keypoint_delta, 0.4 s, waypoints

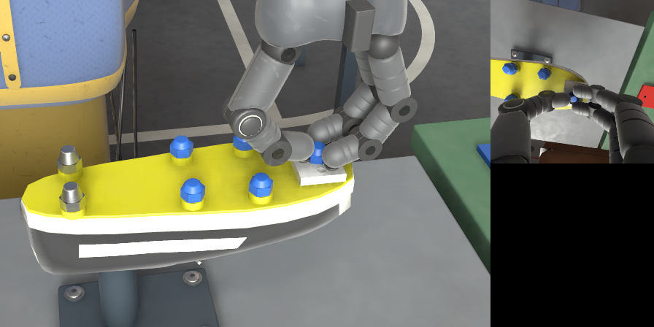R 72 393 520, 0 100 -1, 94 0 34, 2, tips 0 -14 158, 15 10 160, -15 10 161. Camera 568, 2 61 79, 100 -4 0

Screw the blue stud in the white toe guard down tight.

R499501501505499515496499488t500504498i500496497m500494496
